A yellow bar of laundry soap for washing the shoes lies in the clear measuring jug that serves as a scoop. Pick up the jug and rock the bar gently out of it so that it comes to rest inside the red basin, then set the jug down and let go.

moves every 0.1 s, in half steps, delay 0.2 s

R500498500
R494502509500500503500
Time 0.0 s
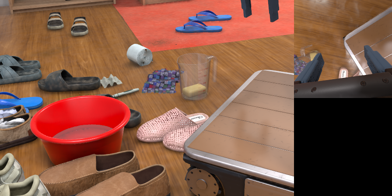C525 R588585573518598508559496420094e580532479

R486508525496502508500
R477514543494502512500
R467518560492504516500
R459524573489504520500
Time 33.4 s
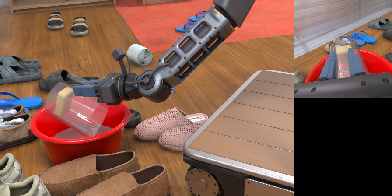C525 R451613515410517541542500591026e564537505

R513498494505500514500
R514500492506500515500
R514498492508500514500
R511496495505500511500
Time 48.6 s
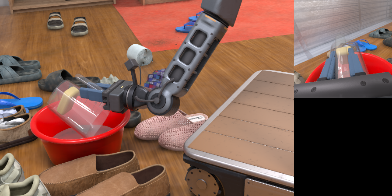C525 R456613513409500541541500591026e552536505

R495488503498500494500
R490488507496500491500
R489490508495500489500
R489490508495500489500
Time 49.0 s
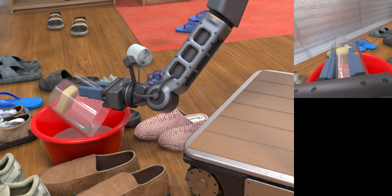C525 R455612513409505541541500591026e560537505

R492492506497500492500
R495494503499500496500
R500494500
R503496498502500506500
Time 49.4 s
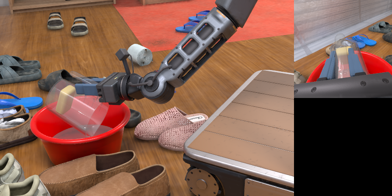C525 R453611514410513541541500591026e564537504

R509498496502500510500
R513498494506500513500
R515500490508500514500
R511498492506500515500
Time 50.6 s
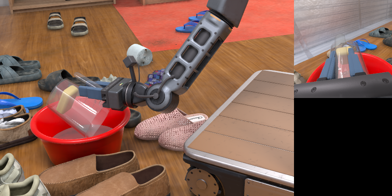C525 R455612513409505541541500591026e559537505

R492492506496500491500
R495492503497500495500
R500494500500500500500
R504496499503500505500
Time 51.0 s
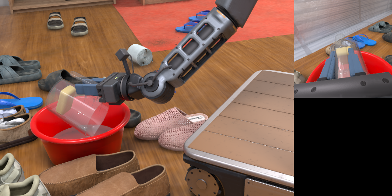C525 R453611514410513541541500591026e565537504

R509498496505500511500
R511498492505500514500
R512500489506500515500
R513498494508500514500
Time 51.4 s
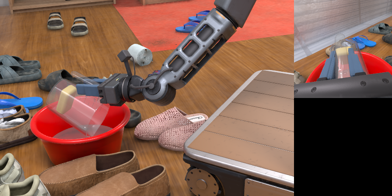C525 R454611513409507541541500591026e561537505

R509496496505500511500
R508496497503500508500
R503496500500500503500
R496494501499500498500
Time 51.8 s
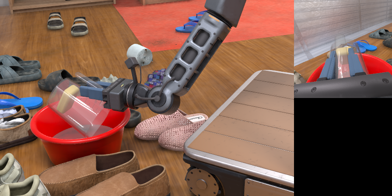C525 R457612512409499541541500591026e554536505

R492494503497500492500
R489492508495500489500
R490492510495500489500
R489490508496500488500
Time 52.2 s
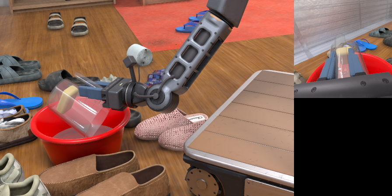C525 R455612513409505541541500591026e560537505

R491490504497500492500e527500486
R495492503498500497500e515500487
R500494503e503500493
R502496496503500505500
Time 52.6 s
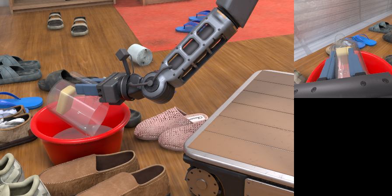C525 R453611514410513541541500591026e565537503

R508498494505500511500
R511498492505500514500
R514500492505500514500
R513498494506500513500
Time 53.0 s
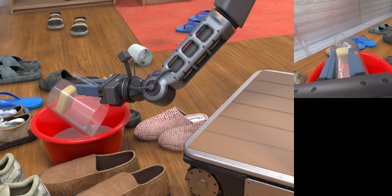C525 R454611513409507541541500591026e561537504

R509496496505500511500
R508496497504500509500
hold
hold
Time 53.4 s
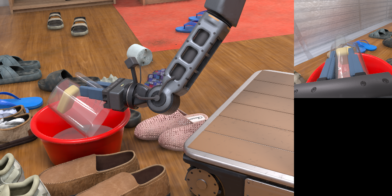C525 R457612512409499541541500591026e553536506

hold
R501492502
R500488503500500500500
R495488503497500495500
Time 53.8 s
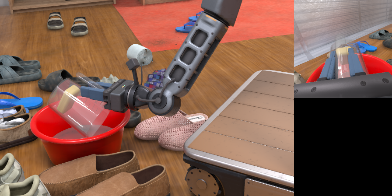C525 R456612512409498541541500591026e553536506

R492488506496502491500
R490490507495502489500
R489490508495500489500
R490492507497500492500
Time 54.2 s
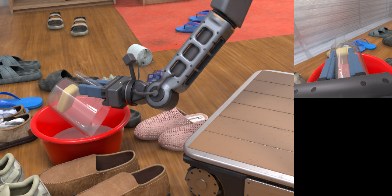C525 R454611513410507542542501591026e562537504

R495492503499500496500
R500494500500500500500
R506496498502500506500
R508496494505500511500
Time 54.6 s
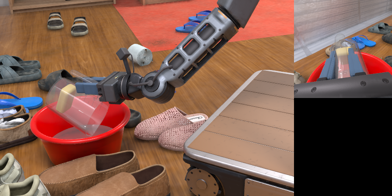C525 R453610514410511542542500591026e565537502

R513498494506500513500
R513500491505500514500
R513500494506500515500
R509498496506498513500
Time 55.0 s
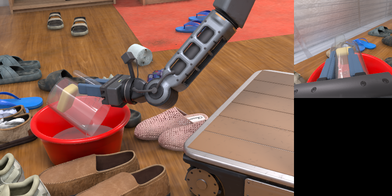C525 R456611512409502542542500591026e559537505

R506496498
R500496500
R497494502499502498500
R492492503495502493500
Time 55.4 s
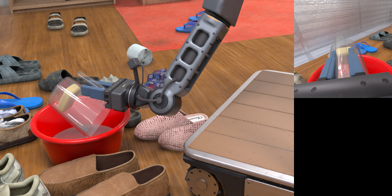C525 R457611512409497541541500591026e553536506

R490492507495500489500
R489490508496500488500
R489490508496500488500
R492490506496500491500
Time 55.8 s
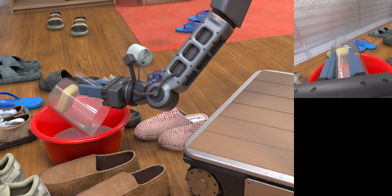C525 R454611513409507542542500591026e562537504

R495492506
R500494500
R503494498502500506500
R510498493504500509500
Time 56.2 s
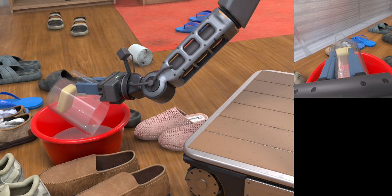C525 R453610514410511542542500591026e565537502

R511498492506500513500
R513500491506500515500
R513500494506500515500
R509498496505500511500
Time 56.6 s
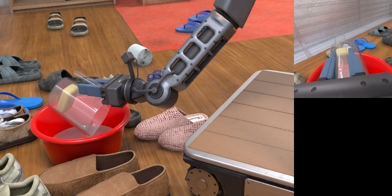C525 R456611512409502542542500591026e559537505

R506496498503500508500
hold
R497494502499500498500
R492494506497500492500
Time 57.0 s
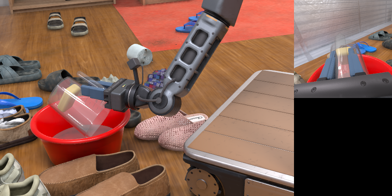C525 R457611512409497542542500591026e553536506

R490492507496500488500
R489490508496500488500
R489488508495500489500e544502472
R492490506496500491500e530500474
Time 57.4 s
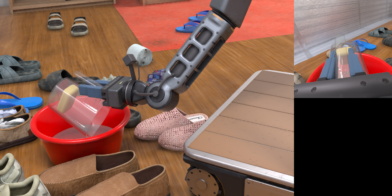C525 R455611513409506542542500591026e562537504

R496492505
R500494500
R505496497502500506500
R508498494502500510500
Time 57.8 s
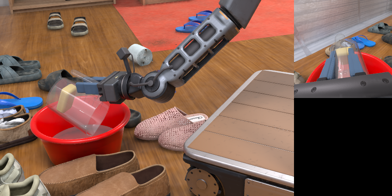C525 R453610514410511542542500591026e566537501

R511498492505500514500
R513500491506500515500
R513500494508500514500
R509498499505500511500
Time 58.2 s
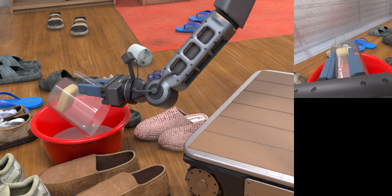C525 R456611512409502542542501591026e559537505

R506496498503500508500
hold
R500494500502500503500
hold
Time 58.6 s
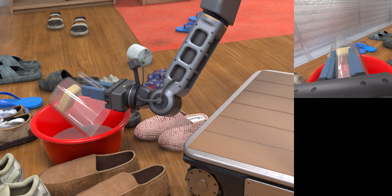C525 R457611512409496542542500591026e552536507

hold
R503492500500498500500
R503488500499498498500
R498488501495500493500
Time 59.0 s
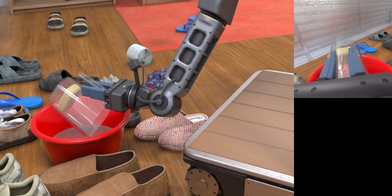C525 R457611512409496541541500591026e552536507

R492488506496500491500
R487490509496500488500
R487490509496500488500
R493490507496500491500e527498469
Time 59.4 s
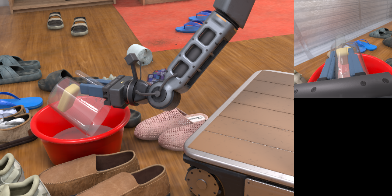C525 R455610513409504541541500591026e563537502

R496492505e517498478
R500494500e503500493
R505496497503500505500
R510498493504500509500
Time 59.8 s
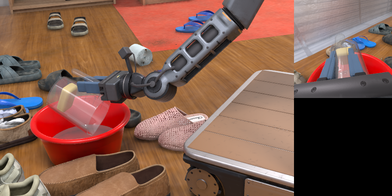C525 R454609514409510541541500591026e567537498

R511498492505500514500
R511498488504500517500
R513500494506500515500
R511500502505500511500
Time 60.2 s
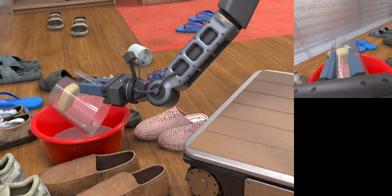C525 R457610511409499541541501591026e561537503

R506496501505500507500
R502496499501500502500
R498494501499500498500
R496492501495500493500
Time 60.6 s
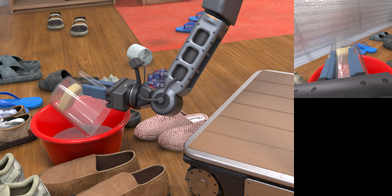C525 R458611512409496541541500591026e554536508

R490490507496500491500
R485490510496502488500e548498437
R488490511496500488500e537498449
R493492507496500491500e525498470
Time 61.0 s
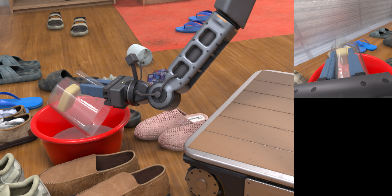C525 R455610513409504541541501591026e563537499

R495492503498500494500e514498492
R500494500500500500500e503500505
R505494497502500506500e493500515
R508498494505500511500e480500524
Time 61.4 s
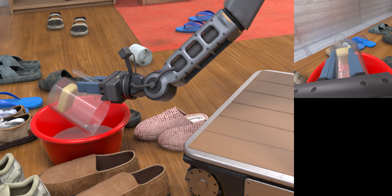C525 R454609513409510541541501591026e567537496

R509498491505500514500e471502532
R512498486504500517500e459500549
R513498491506500515500e444496556
R514500502507500510500e447494547
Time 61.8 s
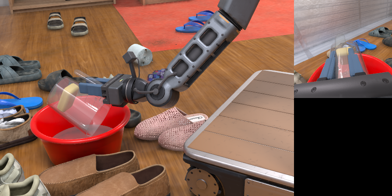C525 R456610511409501541541502591026e561537502

R504496499506500508500
hold
R499494498
R503496500500500503500
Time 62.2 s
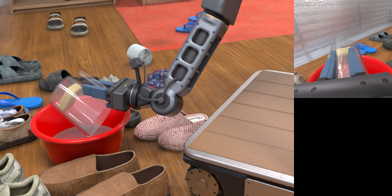C525 R458610512409495541541500591026e552536509

hold
R500494500
hold
hold
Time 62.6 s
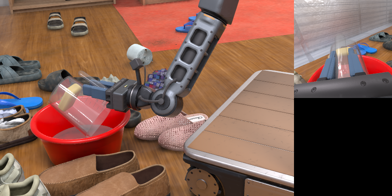C525 R458611512409495541541501591026e551536509

R498494501500500497500
R496492501499500496500
R494490499495500493500
R491490504496500491500
R487490509496502488500
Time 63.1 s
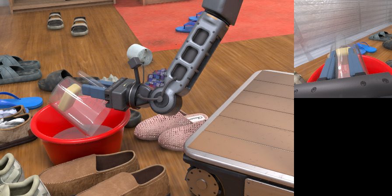C525 R457610512409498541541500591026e558537506

R489490512496502488500
R493492507496500491500
R496494505498500494500
R500494500
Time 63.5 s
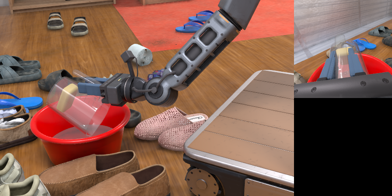C525 R454609513409509541541500591026e566537496

R503494498502500506500
R508496494502500510500
R510498493505500514500
R511498485506498515500
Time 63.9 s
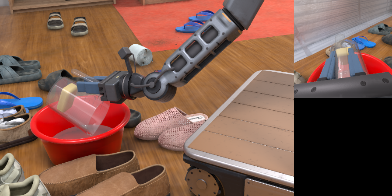C525 R454609513409508541541500591026e565537497

R514500492508500514500
R513500501505500511500
R506496501504500509500
R501496502502500503500
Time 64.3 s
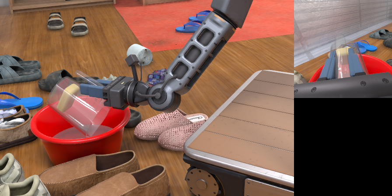C525 R457610512409497541541500591026e555536509

R496492501499500498500
R490490497494500495500
R488488504496500491500e566504441
R488490511496500488500e562502435
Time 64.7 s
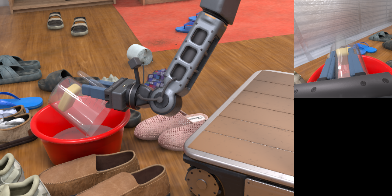C525 R457610512409498541541501591026e556537508

R495496518497502485500e550498445
R496494512499502488500e530496466
R496492505498500494500e516496484
R500494500500500500500e505498497
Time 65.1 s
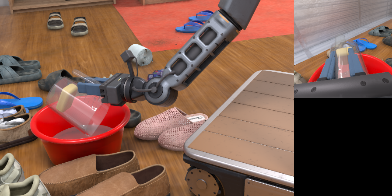C525 R454609513409508542542500591026e566537497

R503496498502500506500e494498509
R508498494504500509500e484502519
R511498492505500514500e475500530
R511498485504498517500e459500549
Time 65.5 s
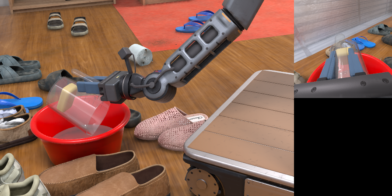C525 R454609513409508542542500591026e565537498

R514500492506500515500e443496562
R513500501507500510500e444494549
R506496498506500508500e451492527
Re469494512
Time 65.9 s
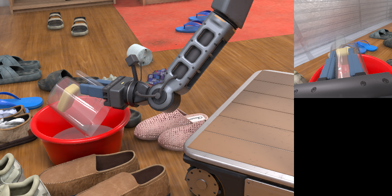C525 R457610511409498541541501591026e556537508

hold
hold
hold
R500494503
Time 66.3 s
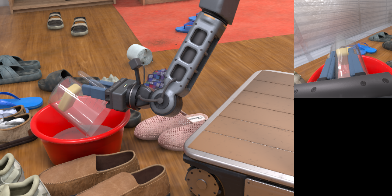C525 R458611512409495542542500591026e552536509

R497492502497500500500
R494492499494498495500
R491490504494500492500
R486488508496500488500
R489490512498500487500
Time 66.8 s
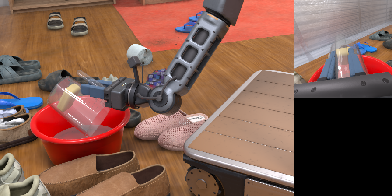C525 R457610512409499541541502591026e559537504

R496494508498500490500
R496492505498502494500
R500494500
R504496499501500504500e498502514
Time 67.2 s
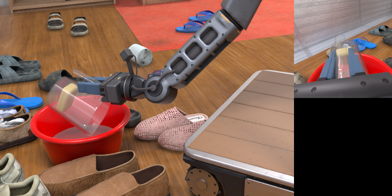C525 R454609513409508541541500591026e566536496

R507496493504498512500e485502530
R510496490506498515500e469502539
R511498485504500517500e453496551
R513500491505500514500e438496561
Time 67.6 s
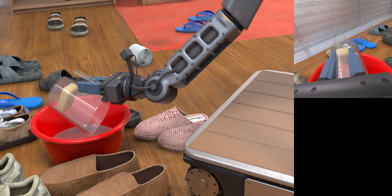C525 R455609512409503541541501591026e563537500

R515504504507500510500e438492551
R507498503506500508500e446492528
Re484498509
R496494498499500498500
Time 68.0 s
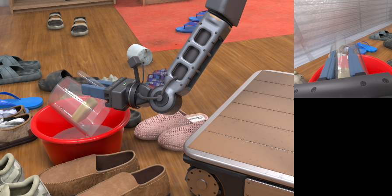C525 R458610512409495541541501591026e552536510

R490492493494500495500
R487490502495500489500
R488492511495500486500e572502429
R490492514497500485500e578508420
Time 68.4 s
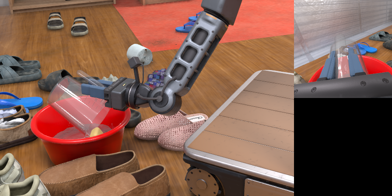C525 R456610511409498542541502591026e555536509

R498498518498502484500
R501492519500502490500
R501496502
R505496497501500504500
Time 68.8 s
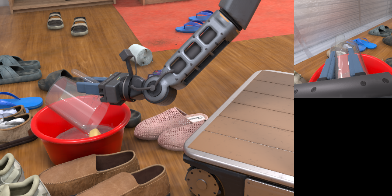C525 R454609514409508541542500591026e566537498

R508498494502500510500
R511500492505500514500
R514500488505498514500
R513500491506498513500
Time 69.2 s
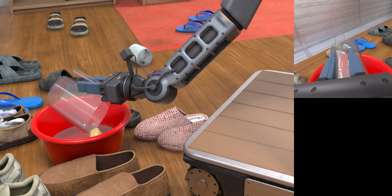C525 R455609513409504542542501591026e562537501

R512500499505500511500
R505498504506502508500
R502496499
R499494498
